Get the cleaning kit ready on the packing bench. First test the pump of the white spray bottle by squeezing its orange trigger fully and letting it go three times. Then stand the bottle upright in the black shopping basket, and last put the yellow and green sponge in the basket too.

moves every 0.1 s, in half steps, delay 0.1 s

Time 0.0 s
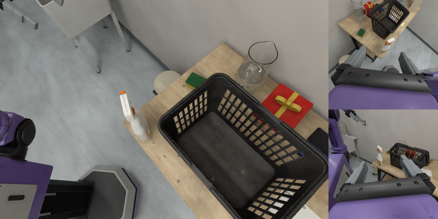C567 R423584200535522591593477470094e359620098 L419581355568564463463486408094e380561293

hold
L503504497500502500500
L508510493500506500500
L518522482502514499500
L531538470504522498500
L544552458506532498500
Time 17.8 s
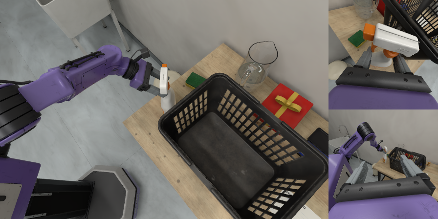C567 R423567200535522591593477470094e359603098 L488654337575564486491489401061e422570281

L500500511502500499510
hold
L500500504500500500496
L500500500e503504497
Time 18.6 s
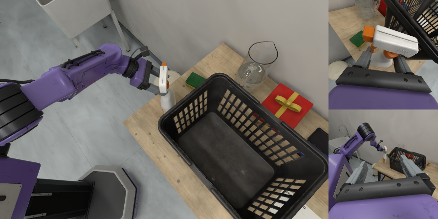C567 R423567200535522591593477470094e359603098 L488654338576564486491490401054e423570282

L499498492
L499498492
hold
hold
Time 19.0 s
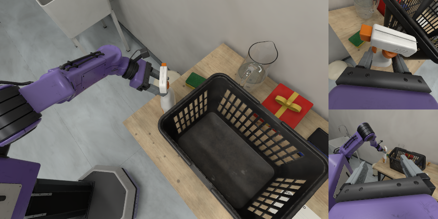C567 R423567200535522591593477470094e359603098 L488654337576564486491490401053e423570281

L499498498500500500490
L500498500500500500490
L500498500500500500492
hold
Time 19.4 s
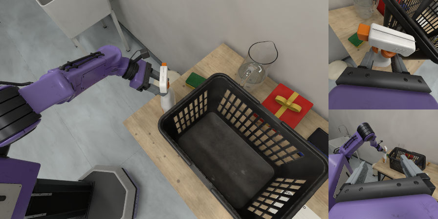C567 R423567200535522591593477470094e359603098 L488654337575564486491489401048e423570280

hold
hold
L500498504502500499510
L500498506502500499512
L500500511
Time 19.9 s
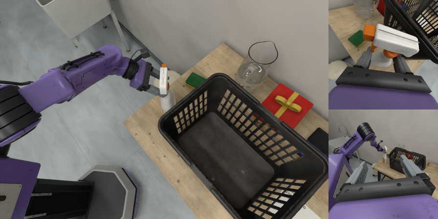C567 R423567200535522591593477470094e359603098 L488654337575564486491489401061e423570281

L500500511500500500512
hold
hold
hold
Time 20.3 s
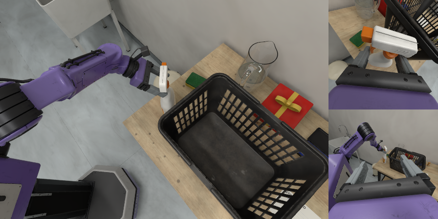C567 R423567200535522591593477470094e359603098 L488654339575564486491490401073e423570282

hold
hold
hold
L501502502
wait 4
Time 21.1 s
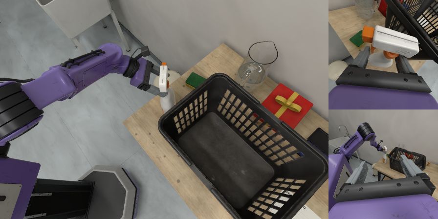C567 R423567200535522591593477470094e359603098 L488654339575564486491490401073e423570282

L488490503502498499500
L477482507504494500500
L467470509507494501500
L463464504509496505500e469468482
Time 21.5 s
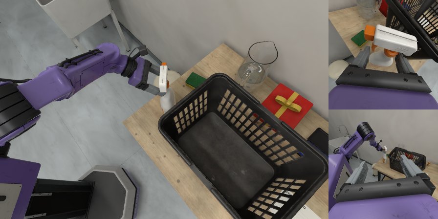C567 R423567200535522591593477470094e359603098 L486653340576564488493491401073e422569282

L467466498509500505500e465466482
L475472491509500505475e466470479
L483482485509500505500e470480475
L492490481509500507485e477486475
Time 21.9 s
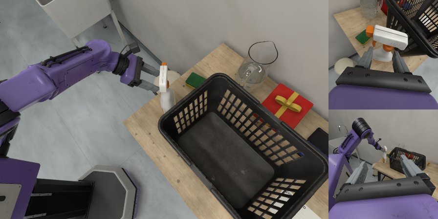C567 R423567200535522591593477470094e359603098 L481647339574567493494496400047e417564278

L501498482e484490483
L510506487506500504500e491494495
L519518492e498496512
L527526498e504496526
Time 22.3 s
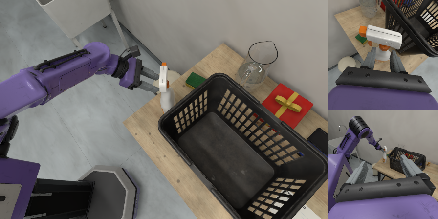C567 R423567200535522591593477470094e359603098 L481647336572569495494500400040e414562275

L532528498e505496534
L530526499e510500530
L523522497
L516516498
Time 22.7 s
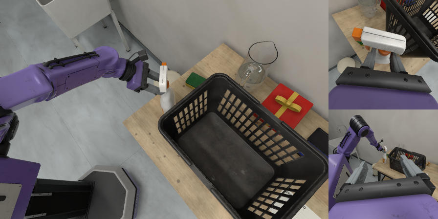C567 R423567200535522591593477470094e359603098 L486652336572569496494500400040e415562280

hold
hold
hold
L500500500500500500478
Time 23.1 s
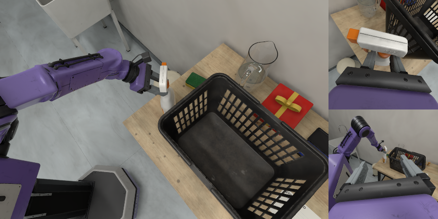C567 R423567200535522591593477470094e359603098 L488653336572569496494500400040e416563281

hold
hold
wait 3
L500488500
L500472500
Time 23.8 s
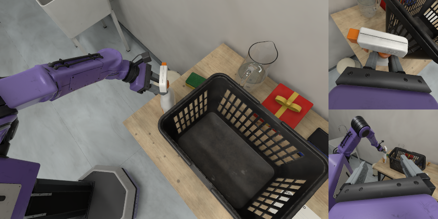C567 R423567200535522591593477470094e359603098 L488653336572569496494500400032e416563281

L500442500500502500500e472480485
L500410500e461472479
L497380497501504497500e452466477
L495364498501506497500e446466479
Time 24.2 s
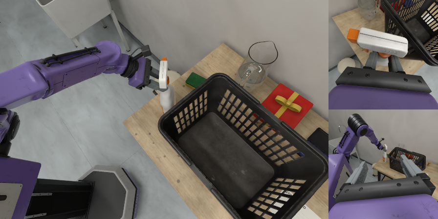C567 R424567200535522591593477470094e359603098 L488645336571570495493499400032e413560279

L497356497501508497500e446466483
L497354499501510497500e447470487
L499352498501510497500e452474494
L499350498501510497500e456476498
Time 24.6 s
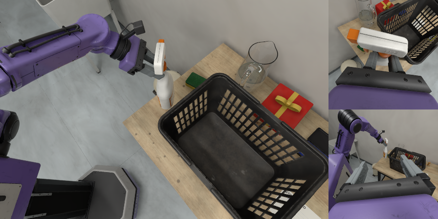C567 R423567200535522591593477470094e359603098 L488622336571570491488499401032e405555276

L503350492503510497500
L508352484503510497500
L523360467503512497500e476488505
L539374447501514497500e490494506
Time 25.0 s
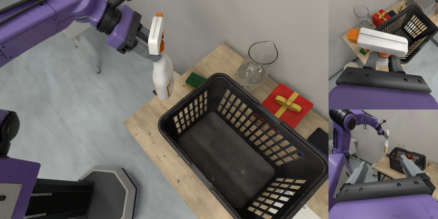C567 R423567200535522591593477470094e359603098 L489599334570570487482499402032e398551277

L557398427501516497500e504502500
L571422410501516497500
L581450398501516497500
L585470390501514497500
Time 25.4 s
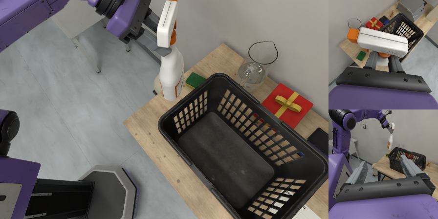C567 R423567200535522591593477470094e359603098 L498583322568570481473500404032e398551277

L586484387501514497500
L586490387499514498500e546530486
L586494389498514496500e552536490
L586500389499512498500e555540493
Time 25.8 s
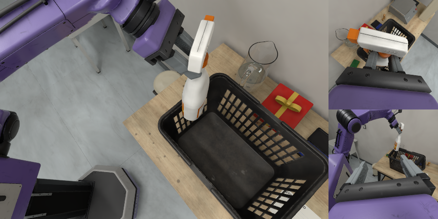C567 R424567200535522591593477470094e359603098 L513581304567570476466500406032e404554276

L586514389499512498500
L582528393499510498500
L572544406498510496500
L561554421
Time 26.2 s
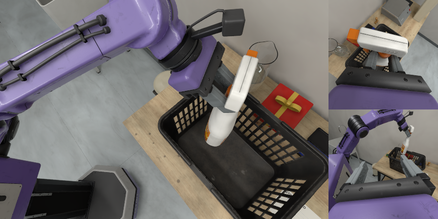C567 R424567200535522591593477470094e359603098 L528584286565570471460500409032e413562275

L542548444499504498500
L526536463
L510518483499502498500
hold
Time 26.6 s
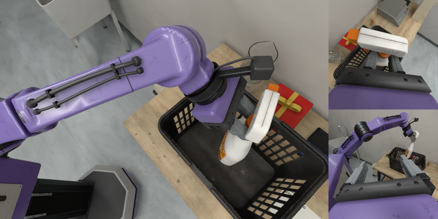C567 R424567200535522591593477470094e359603098 L536593276564570469457500410032e419568274

hold
hold
hold
hold
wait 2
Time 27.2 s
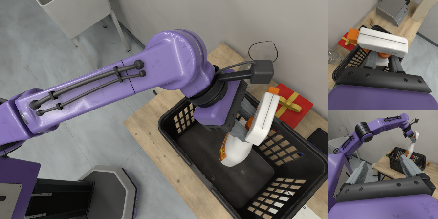C567 R424567200535522591593477470094e359603098 L536594276565570469457500410032e419568273

L496490500
hold
L496490500
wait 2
L499506498
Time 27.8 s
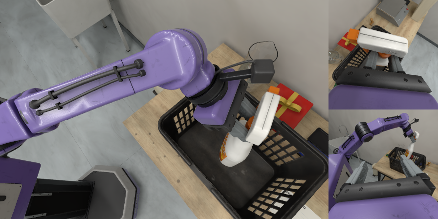C567 R424567200535522591593477470094e359603098 L536593276565570469457500410032e419568274

L505520496
L516550491
L527576487
L536602483
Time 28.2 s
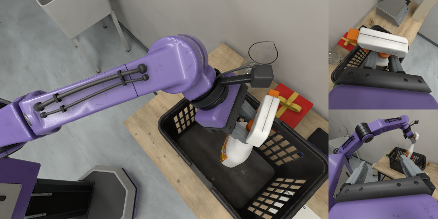C567 R423567200535522591593477470094e359603098 L537597276565570469457500410032e420570273

L540618482
L541626483
L537630485
L529632486
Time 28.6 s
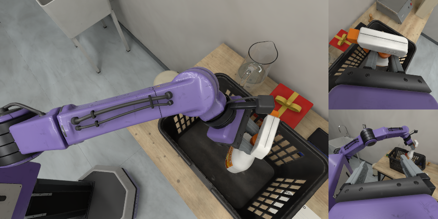C567 R424567200535522591593477470094e359603098 L544616273565570469457500410032e426577273

L521632489
L510620494e526554496
L503604497
L497576499
